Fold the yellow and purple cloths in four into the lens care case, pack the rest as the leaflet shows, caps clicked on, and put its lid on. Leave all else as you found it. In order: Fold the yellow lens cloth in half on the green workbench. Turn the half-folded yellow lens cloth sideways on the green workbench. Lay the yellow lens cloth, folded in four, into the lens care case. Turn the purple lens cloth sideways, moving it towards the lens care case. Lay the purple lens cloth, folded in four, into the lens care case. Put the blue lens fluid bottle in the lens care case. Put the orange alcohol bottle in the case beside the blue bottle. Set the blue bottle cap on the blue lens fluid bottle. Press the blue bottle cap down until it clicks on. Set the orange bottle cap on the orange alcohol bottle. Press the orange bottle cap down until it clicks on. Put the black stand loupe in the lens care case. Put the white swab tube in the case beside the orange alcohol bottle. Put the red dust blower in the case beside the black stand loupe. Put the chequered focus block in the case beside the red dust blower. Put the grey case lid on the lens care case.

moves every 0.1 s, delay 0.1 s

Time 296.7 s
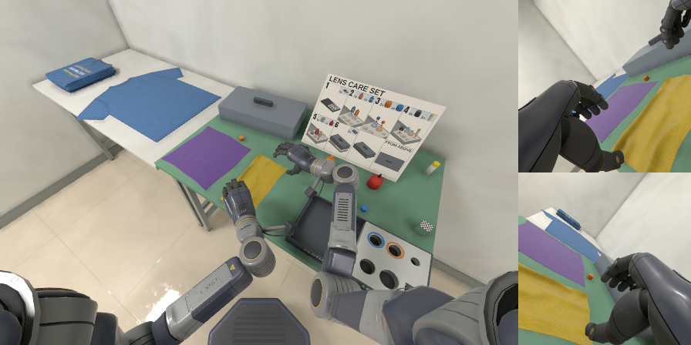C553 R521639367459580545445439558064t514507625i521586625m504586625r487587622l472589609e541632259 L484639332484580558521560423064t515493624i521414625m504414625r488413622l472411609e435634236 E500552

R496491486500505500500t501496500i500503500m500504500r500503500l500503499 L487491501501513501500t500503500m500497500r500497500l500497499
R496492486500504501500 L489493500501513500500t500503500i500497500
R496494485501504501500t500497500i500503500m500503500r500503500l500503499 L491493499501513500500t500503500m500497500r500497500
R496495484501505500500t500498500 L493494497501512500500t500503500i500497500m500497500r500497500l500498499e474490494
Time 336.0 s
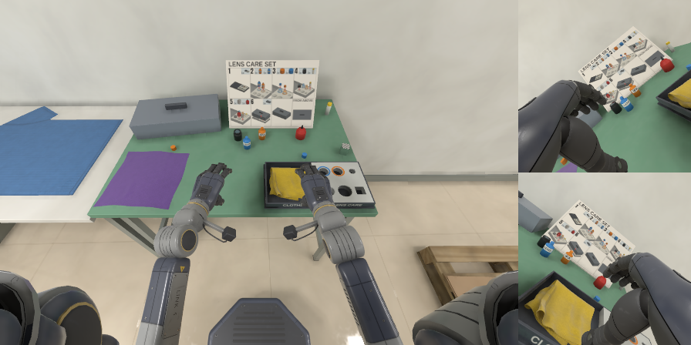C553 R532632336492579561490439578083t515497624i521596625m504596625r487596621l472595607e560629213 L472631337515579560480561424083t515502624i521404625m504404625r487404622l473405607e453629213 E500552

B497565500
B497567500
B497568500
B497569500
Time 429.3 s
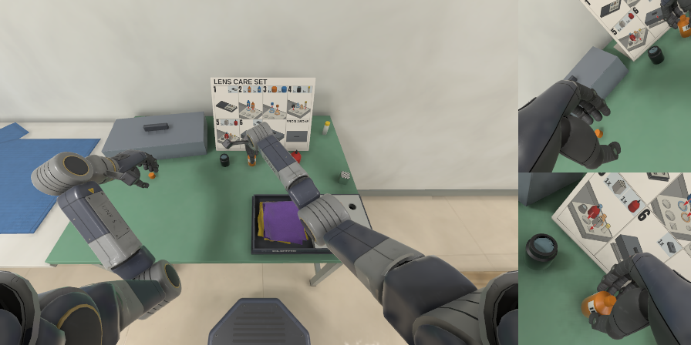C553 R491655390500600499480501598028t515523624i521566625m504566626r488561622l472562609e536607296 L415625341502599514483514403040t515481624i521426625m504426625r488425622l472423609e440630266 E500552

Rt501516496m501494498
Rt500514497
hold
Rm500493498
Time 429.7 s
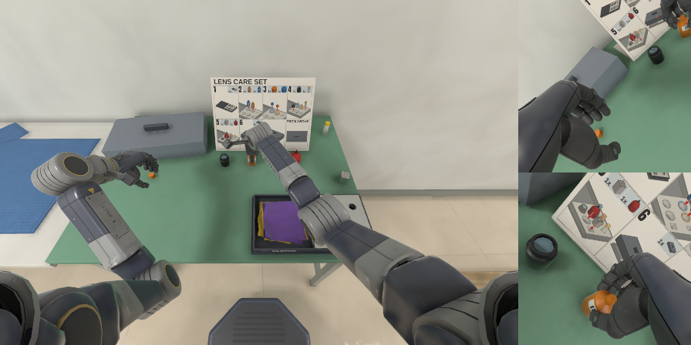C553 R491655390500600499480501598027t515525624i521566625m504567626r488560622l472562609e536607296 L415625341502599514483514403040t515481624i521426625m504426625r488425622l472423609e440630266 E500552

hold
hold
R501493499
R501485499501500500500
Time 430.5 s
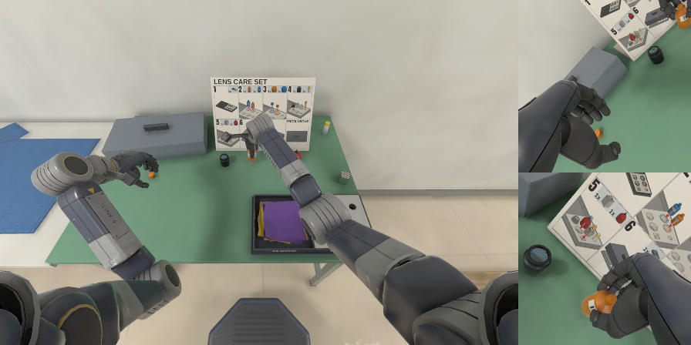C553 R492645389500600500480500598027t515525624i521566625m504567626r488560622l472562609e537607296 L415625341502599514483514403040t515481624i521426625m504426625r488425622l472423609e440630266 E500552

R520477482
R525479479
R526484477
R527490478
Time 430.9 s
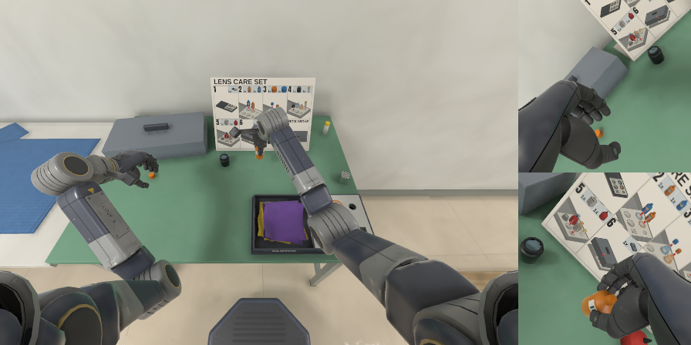C553 R501635381500600501480499598027t515525624i521566625m504567626r488560622l472562609e542612293 L415625341502599514483514403040t515481624i521426625m504426625r488425622l472423609e440630266 E500552

R526495479
R525498481
R525500481
R526500481
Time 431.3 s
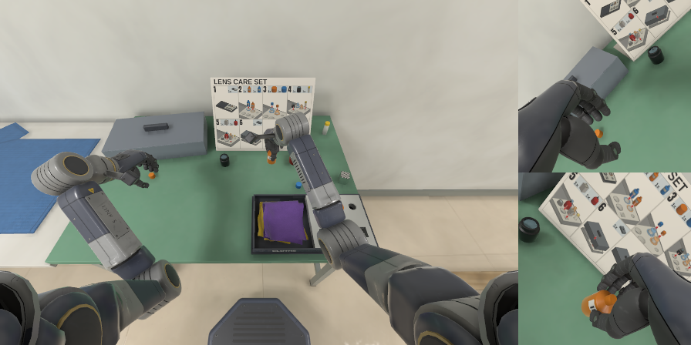C553 R513633371500600501480499598027t515525624i521566625m504567626r488560622l472562609e549620284 L415625341502599514483514403040t515481624i521426625m504426625r488425622l472423609e440630266 E500552

R528499481e514510485
R528499480e514510485
R528499480
R529499481
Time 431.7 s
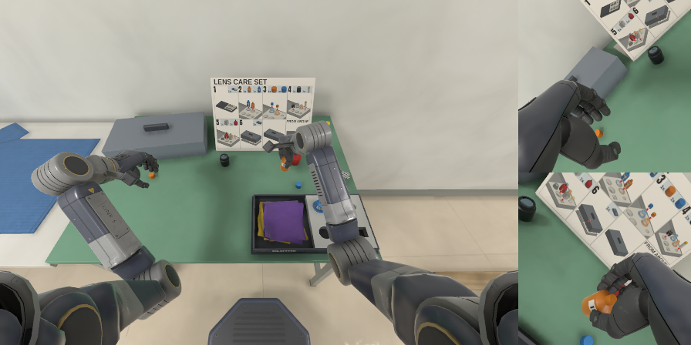C553 R524633364500600501480499598027t515525624i521566625m504567626r488560622l472562609e553624279 L415625341502599514482514403040t515481624i521426625m504426625r488425622l472423609e440630266 E500552

R529499480
R528500480
R529500480
R529499480
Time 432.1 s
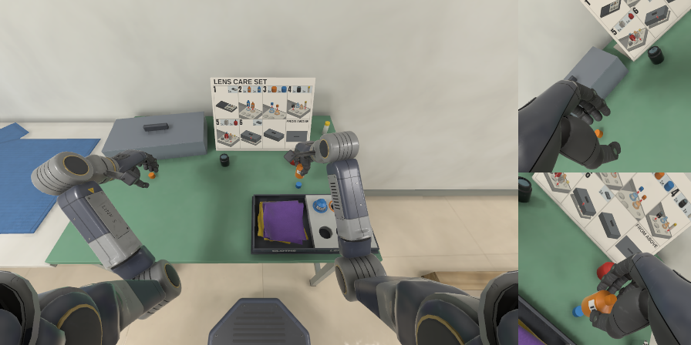C553 R536633356500600501480499598027t515525624i521566625m504567626r488560622l472562609e556628271 L415625341502599514483514403040t515481624i521426625m504426625r488425622l472423609e440630266 E500552

R528499480
R528499481
R526500481
R526500481
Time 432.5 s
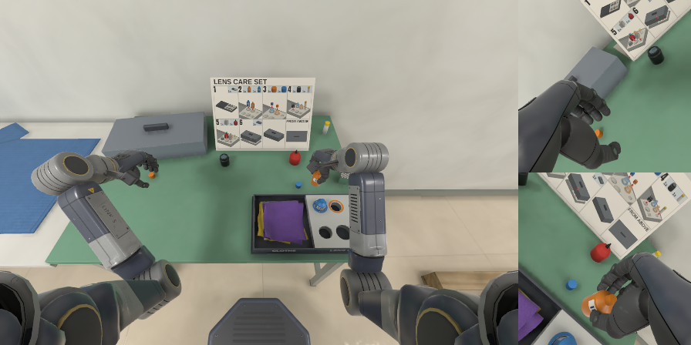C553 R549633347500600501480499598027t515525624i521566625m504567626r488560622l472562609e558631264 L415625341502599514483514403040t515481624i521426625m504426625r488425622l472423609e440630266 E500552

R525500480
R525502479
R525508479
R524514479
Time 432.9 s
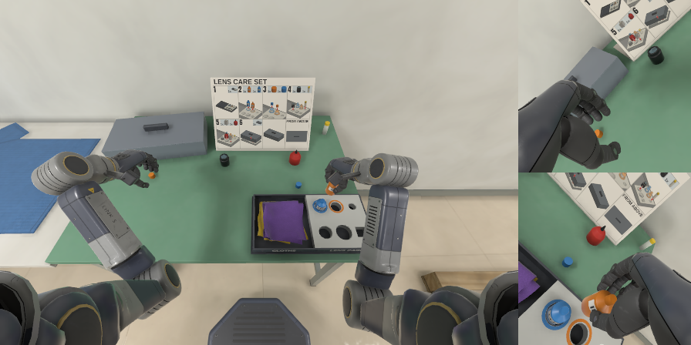C553 R560634339500600501480499598027t515525624i521566625m504567626r488560622l472562609e558633257 L415625341502599514483514403040t515481624i521426625m504426625r488425622l472423609e440630266 E500552

R517518484
R509520491
R504519497
R501515499
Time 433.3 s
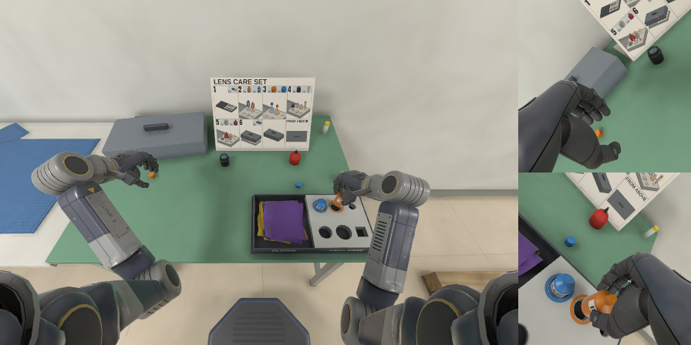C553 R566642333500600501480499598027t515525624i521566625m504567626r488560622l472562609e556634248 L415625341502599514483514403040t515481624i521426625m504426625r488425622l472423609e440630266 E500552

R500508499
R500502499
hold
hold
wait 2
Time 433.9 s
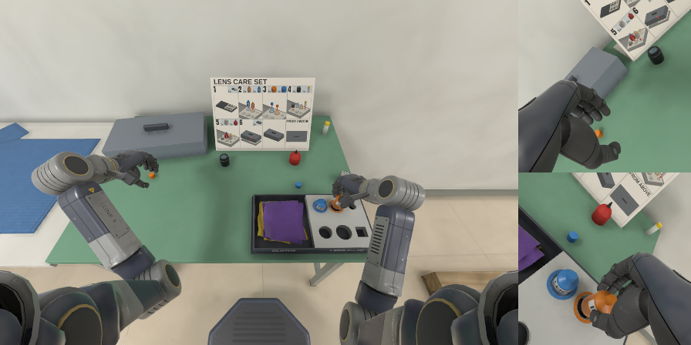C553 R566646333500600500480500598027t515525624i521566625m504567626r488560622l472562609e555635246 L415625341502599514483514403040t515481624i521426625m504426625r488425622l472423609e440630266 E500552

hold
R499500499
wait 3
R500500499
R500502499
R500504499
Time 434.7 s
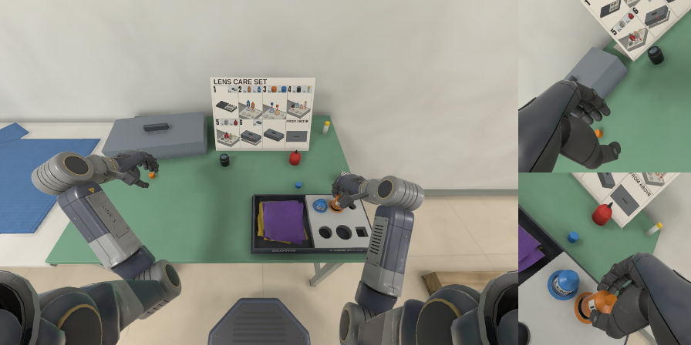C553 R566646333500600500480500598027t515525624i521566625m504567626r488560622l472562609e554635245 L415625341502599514483514403040t515481624i521426625m504426625r488425622l472423609e440630266 E500552

R500504499
R500504499
R501504499500500501500
R501504499
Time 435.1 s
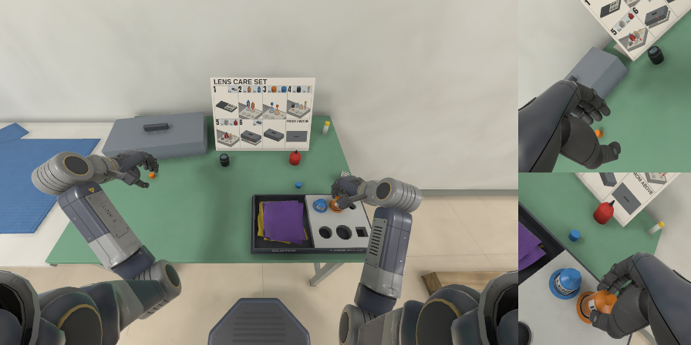C553 R566648333500600500480500598027t515525624i521566625m504567626r488560622l472562609e554635244 L415625341502599514483514403040t515481624i521426625m504426625r488425622l472423609e440630266 E500552

R500504499500500500500
R500504499
R500504499
R500504499
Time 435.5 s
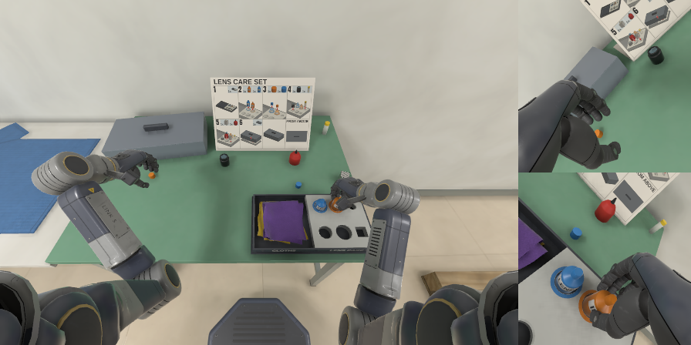C553 R566650333500600500480500598027t515525624i521566625m504567626r488560622l472562609e554635244 L415625341502599514483514403040t515481624i521426625m504426625r488425622l472423609e440630266 E500552

R500504499
R500504499i499492498m501493498
R500503499
R500502499
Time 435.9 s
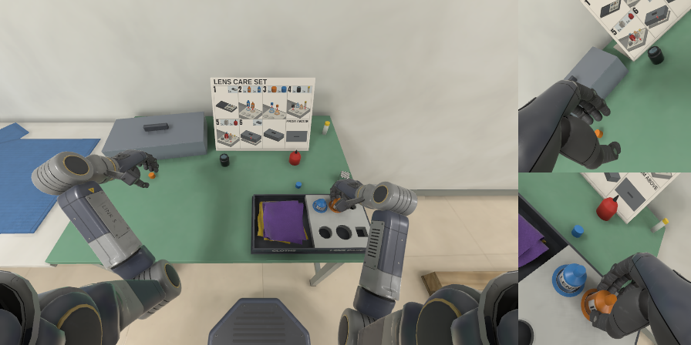C553 R566652333500600500480500598027t515525624i521566625m504567626r488560622l472562609e553635242 L415625341502599514483514403040t515481624i521426625m504426625r488425622l472423609e440630266 E500552

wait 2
R501501499t500510498i500494499m500495499
Rt500504500i500498500m500498500
Rt500499500i500501500m500501500r500501500l500501500
Rt500498500i500502500m500502500r500503500l500503500
Rt500497500i500504500m500504500r500504500l500504500
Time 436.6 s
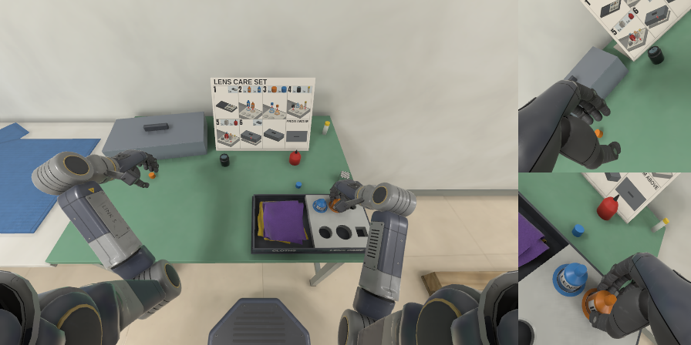C553 R566653333500600500480500598029t515523625i521567626m504568626r488561622l472562609e553635242 L415625342502599514483514403040t515481624i521426625m504426625r488425622l472423609e440630266 E500552

Rt500496500i500504500m500504500r500505500l500505500
Rt500494500i500508500m500508500r500513500l500512501
Rt500496500i500506500m500506499r500513500l500513500
hold
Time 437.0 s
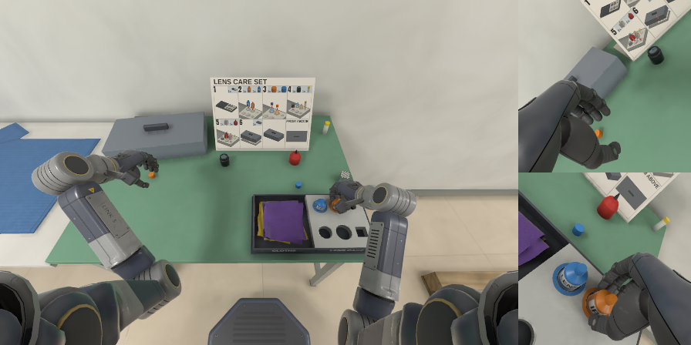C553 R566653333500600500480500598041t515518625i521573626m504574626r487570622l472572610e553635242 L415625341502599514483514403040t515481624i521426625m504426625r488425622l472423609e440630266 E500552

hold
R500499500
hold
hold
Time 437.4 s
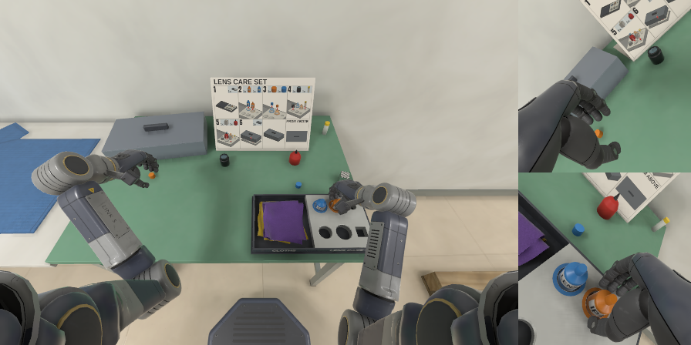C553 R566653333500600500480500598044t515517625i521576626m504576625r487577622l472579609e553635242 L415625341502599514483514403040t515481624i521426625m504426625r488425622l472423609e440630266 E500552

hold
R500494499
R500488499
R500483499
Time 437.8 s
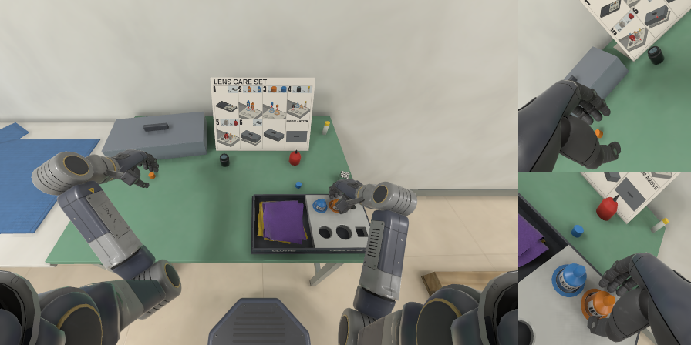C553 R566651333500600500480500598044t515517625i521576626m504577625r487577622l472579609e553635243 L415625341502599514483514403040t515481624i521426625m504426625r488425622l472423609e440630266 E500552

R500480499499500500500
R500481500
R499484501t500501500m500499500r500499500
R494486506
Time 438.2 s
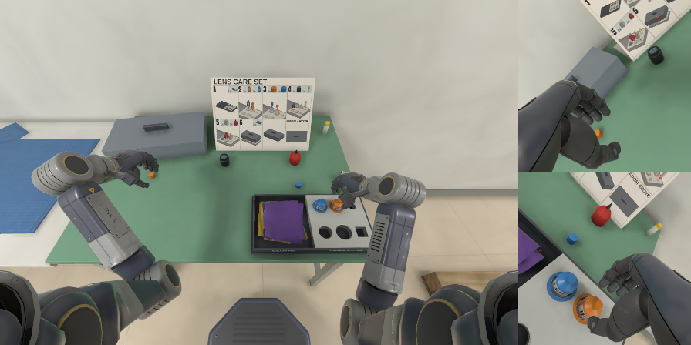C553 R566643333500600499480500598044t515517625i521576626m504576625r487577622l472579609e555634247 L415625341502599514483514403040t515481624i521426625m504426625r488425622l472423609e440630266 E500552

R488488511i500499500l500499500
R483491516
R481493518t500501500
R481496518
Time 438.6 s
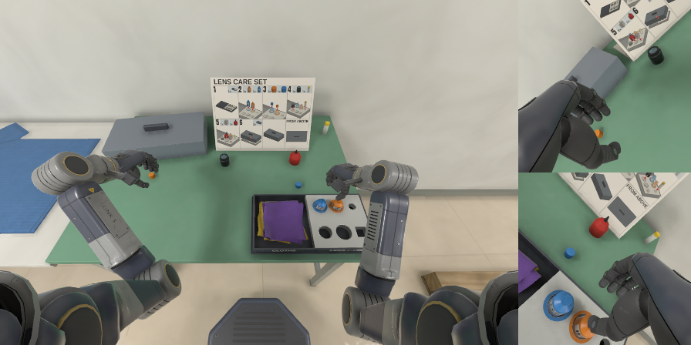C553 R560639339500600499480501598043t515518625i521575626m504576625r488576622l472578609e557633253 L415625341502599514483514403040t515481624i521426625m504426625r488425622l472423609e440630266 E500552

R482498516m500499500r500499500
R482501515
R481503515
R481504515
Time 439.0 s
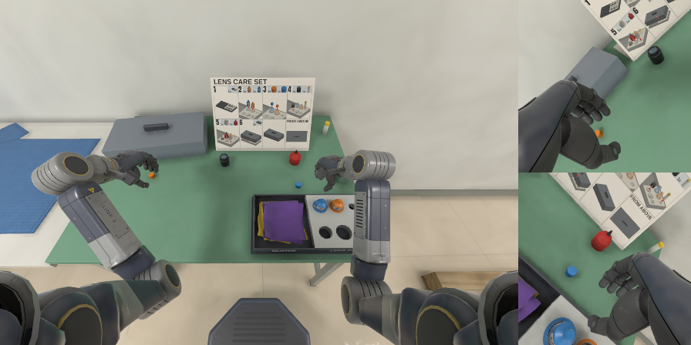C553 R551639348500600499480501598041t515518625i521575626m504575625r488575622l472578609e558632261 L415625341502599514483514403040t515481624i521426625m504426625r488425622l472423609e440630266 E500552

R481506515t500501500i500499500l500499500
R482507514
R483508512
R486509511501500500500
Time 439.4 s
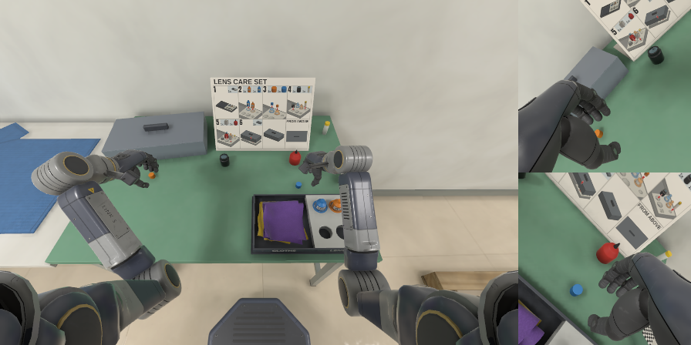C553 R543642355500600499480501598040t515519625i521574626m504575625r488575622l472577609e557631264 L415625341502599514483514403040t515481624i521426625m504426625r488425622l472423609e440630266 E500552

R488511509
R490515507
R492518505
R495521503
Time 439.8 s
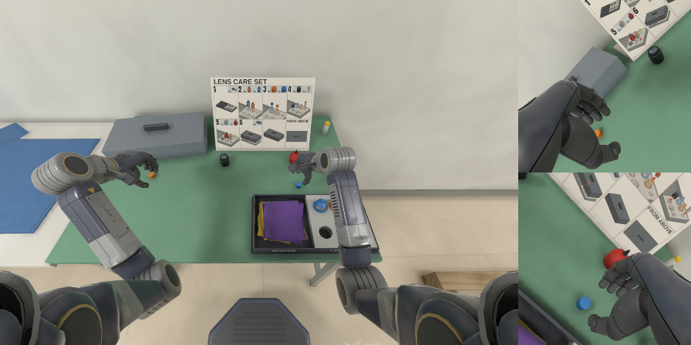C553 R538648358500600499480501598040t515519625i521574626m504575625r488575622l472577609e556630265 L415625341502599514483514403040t515481624i521426625m504426625r488425622l472423609e440630266 E500552

R497522501
R498521500
R500519500
R500515499
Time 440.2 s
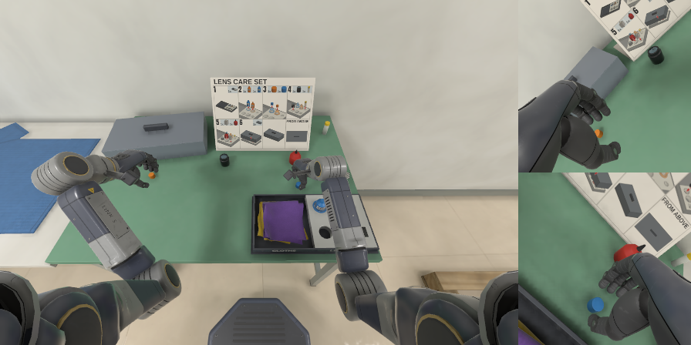C553 R537657359500600499480500598040t515519625i521574626m504575625r488575622l472577609e556631262 L415625341502599514483514403040t515481624i521426625m504426625r488425622l472423609e440630266 E500552

R501511498
R501505499
hold
R500500499
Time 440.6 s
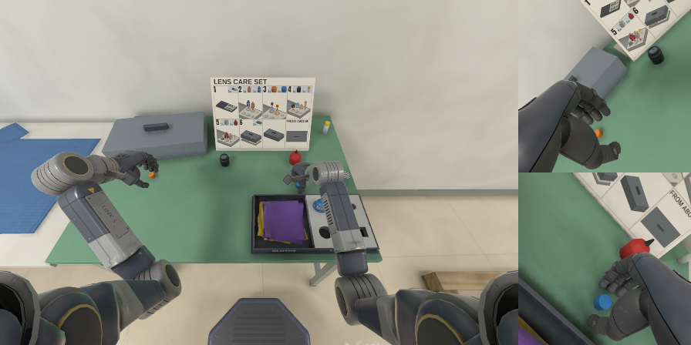C553 R537662359500600500480500598040t515519625i521574626m504575625r488575622l472577609e555632261 L415625341502599514483514403040t515481624i521426625m504426625r488425622l472423609e440630266 E500552

hold
Rt500505500i500495500m500496500r500496500l501495500
Rm500495500r500495500l501494500
Rt500505500i500494500m500495500r500495500l500494500
Rt500505500i500494500m500495500r500495500l500495500
Rt500505500i500494500m500495500r500495500l500495500
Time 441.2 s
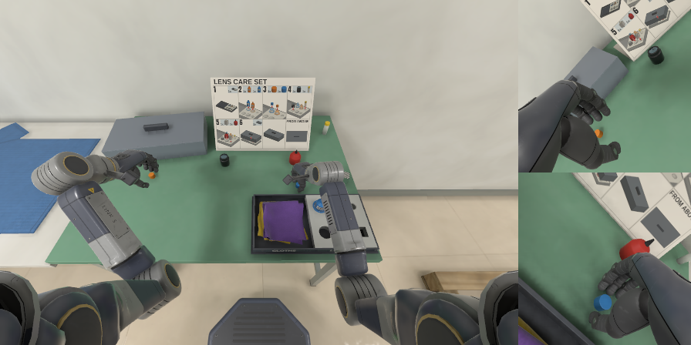C553 R537662359500600500480500598031t515524625i521569626m504570625r488571622l473571609e555632261 L415625341502599514483514403040t515481624i521426625m504426625r488425622l472423609e440630266 E500552

Rt500505500i500494500m500495500r500495500l500495500
Rt500505500i500494500m500495500r500495500l500495500
Rt500505500i500494500m500495500r500495500l500495500
Rt499506500i500493500m500495500r500495500l500495500
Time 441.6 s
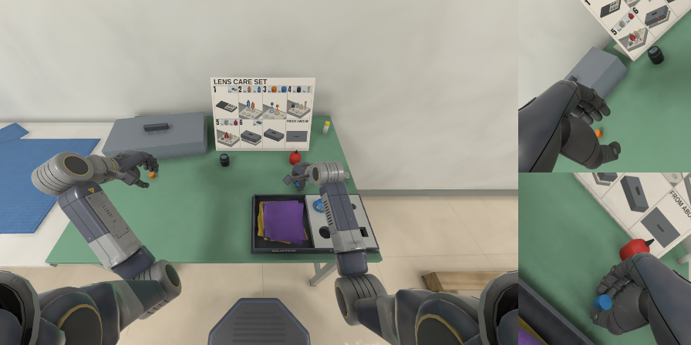C553 R537662359500600500480500598018t516530625i521562626m504563625r488564622l472565609e555632261 L415625341502599514483514403040t515481624i521426625m504426625r488425622l472423609e440630266 E500552

Rt499501500i500493500m500499500r500495500l500495500
Rt500503499i500497499m500499500r500493500l500494500
Rt501514495i500493497m500496498r500494500
Rt503525491i499490495m500493497
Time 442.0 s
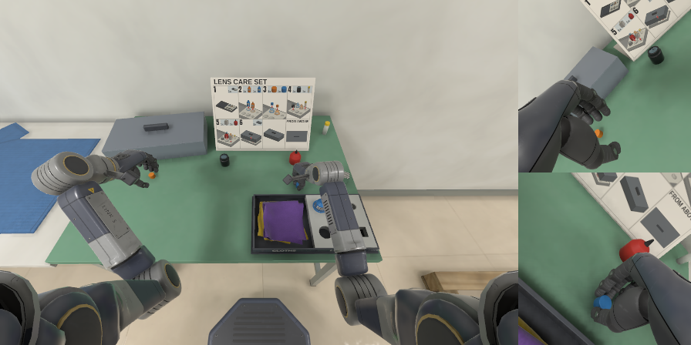C553 R537661359500600500480500598015t515530625i521558627m504562626r488558622l472559609e555632261 L415625341502599514483514403040t515481624i521426625m504426625r488425622l472423609e440630266 E500552

Rt502523492i499489496
Rt502520493
Rm501492497
Rt501518494
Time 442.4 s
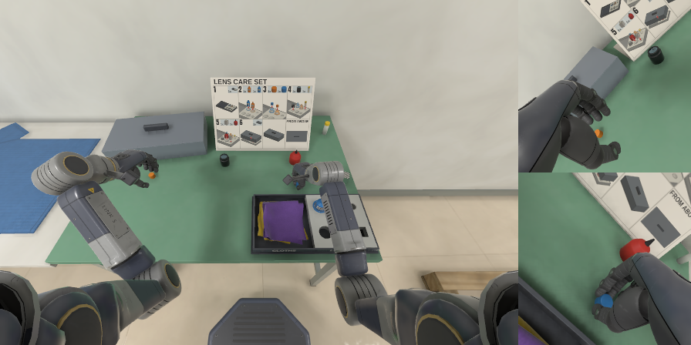C553 R537662359500600500480500598011t516534624i521558626m503562626r488554622l472556609e555632261 L415625341502599514483514403040t515481624i521426625m504426625r488425622l472423609e440630266 E500552

hold
hold
R501495499
R501489499
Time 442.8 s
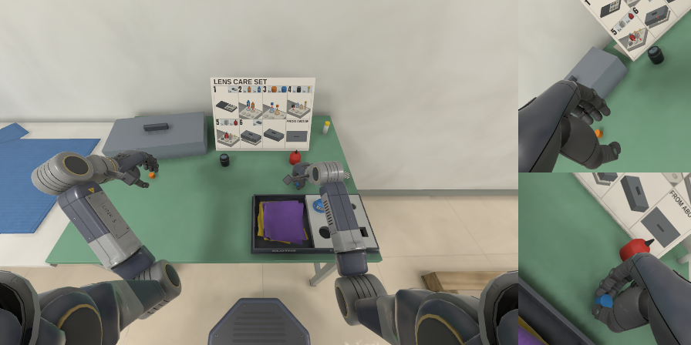C553 R537661359500600500480500598011t516534624i521557626m504562626r488554622l472556609e555632261 L415625341502599514483514403040t515481624i521426625m504426625r488425622l472423609e440630266 E500552

R500483500
R500480500
R500478499
R501478497
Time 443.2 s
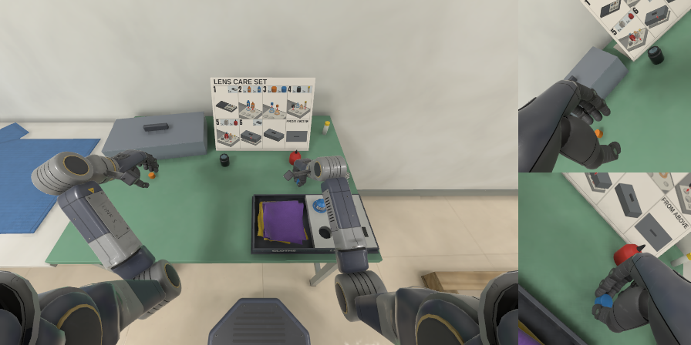C553 R537654359500600500480500598011t515534624i521557626m504562626r488554622l472556609e556631263 L415625341502599514483514403040t515481624i521426625m504426625r488425622l472423609e440630266 E500552

R503477494
R505477491
R507478487
R509479483
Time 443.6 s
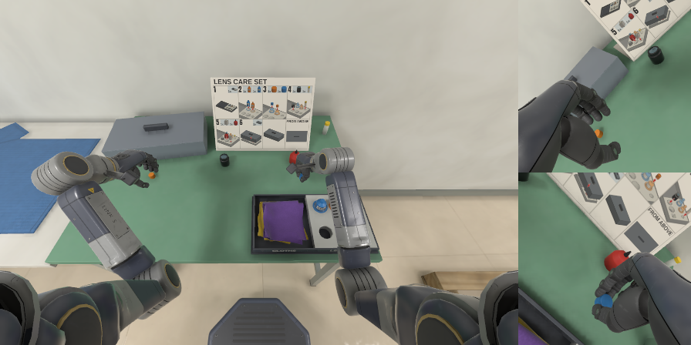C553 R538644356500600500480500598011t515534624i521557626m504562626r488554622l472556609e556631264 L415625341502599514483514403040t515481624i521426625m504426625r488425622l472423609e440630266 E500552

R510484481
R511489481t502520493i499489496m501491496
R511494480t502518493
R512498479
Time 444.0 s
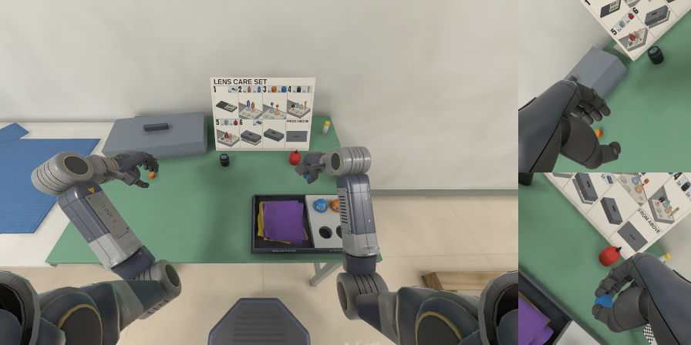C553 R542638350500600500480500598011t516534624i521557626m504562626r488554622l472556609e556631262 L415625341502599514483514403040t515481624i521426625m504426625r488425622l472423609e440630266 E500552

R513500476
R513501473
R513502475
R512503479
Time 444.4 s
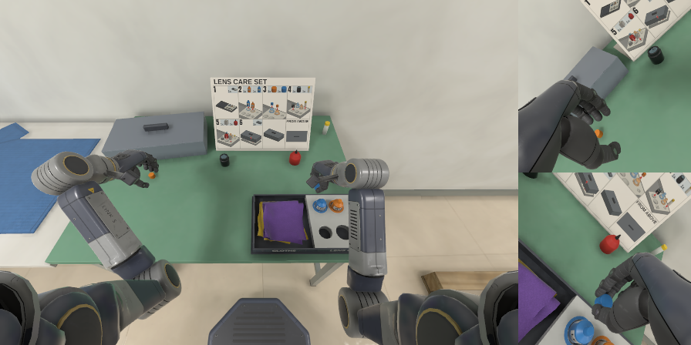C553 R548638338500600500480500598011t516534624i521557626m504562626r488554622l472556609e555634251 L415625341502599514483514403040t515481624i521426625m504426625r488425622l472423609e440630266 E500552

R508504485
R504505492
R502508497
R500510499
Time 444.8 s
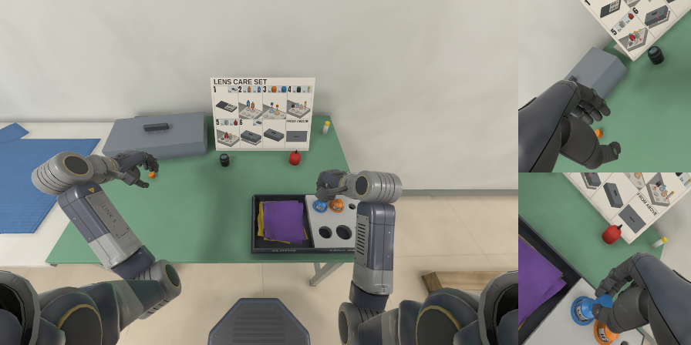C553 R551640333500600500480500598011t516534624i521557626m504562626r488554622l472556609e554635246 L415625341502599514483514403040t515481624i521426625m504426625r488425622l472423609e440630266 E500552

R500507499
hold
hold
R500500499
hold
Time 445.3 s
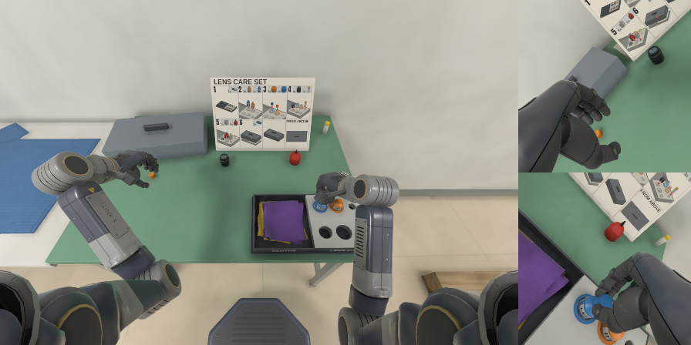C553 R551643333500600500480500598011t516534624i521557626m504562626r488554622l472556609e554635244 L415625341502599514483514403040t515481624i521426625m504426625r488425622l472423609e440630266 E500552

R500501499
R500502499
R500502499
R500502499
R501502499t501518494
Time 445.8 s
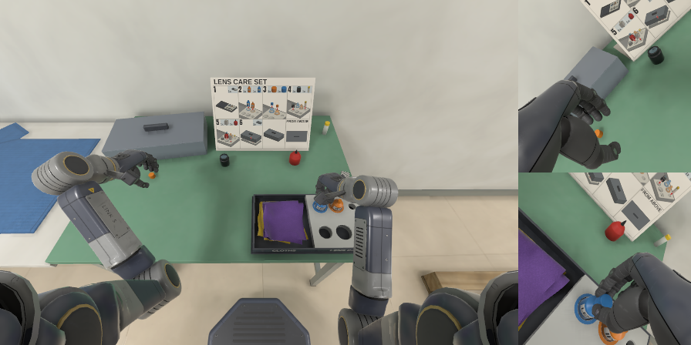C553 R551644333500600500480500598011t516534624i521557626m504562626r488554622l472556609e553635244 L415625341502599514483514403040t515481624i521426625m504426625r488425622l472423609e440630266 E500552

R501502499
R500502499
R500502499
hold
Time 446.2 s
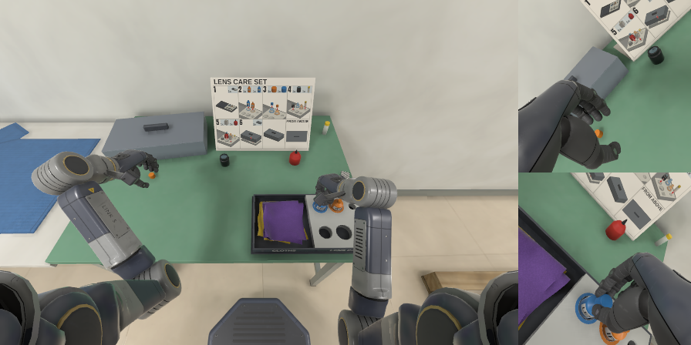C553 R551645333500600500480500598011t516534624i521557626m504562625r488554622l472556609e553635243 L415625341502599514483514403040t515481624i521426625m504426625r488425622l472423609e440630266 E500552

R500501499
R500502499
R500502499
R501502499
